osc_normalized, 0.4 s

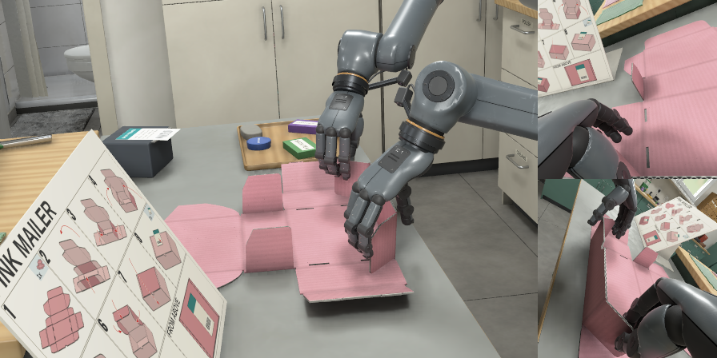R 417 -148 837, 6 1 -100, 51 86 4, 0, tips 18 41 124, 24 55 124, 6 52 123, -13 49 121. L 399 117 840, -5 -20 -98, -89 -43 13, 74, tips 16 -1 125, 28 -90 126, 6 -92 126, -17 -97 121. Base. Camera 586 1177 1321, -2 -94 -35, -100 5 -7

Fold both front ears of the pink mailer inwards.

[0.000, 0.000, 0.000, 0.000, 0.000, 0.000, 0.99, -0.011, 0.002, -0.001, 0.001, -0.008, -0.011, 0.000, 0.005, 0.010, 0.000, 0.000, 0.000, 0.000, 0.000, 0.000, 0.000, 0.000, 0.000, -0.91, 0.001, 0.012, -0.005, 0.001, -0.018, -0.003, 0.000, -0.010, -0.005, -0.003, -0.007, 0.002, 0.000, 0.000, 0.000]
